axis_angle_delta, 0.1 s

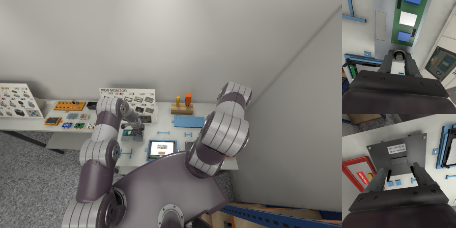R 163 -327 118, 0 0 -100, 44 90 0, 76. L 459 17 69, 0 0 -100, 90 -44 0, 34. Base. Camera 7 -31 929, 50 -23 -84, -41 -91 0

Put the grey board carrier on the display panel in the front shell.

right position: 0.0 0.0 0.0
left position: -3.6 -3.4 0.2; rotation: 0.08 0.96 -0.26 0.4; gripper: 0.0
base: 0.0 0.0 0.0
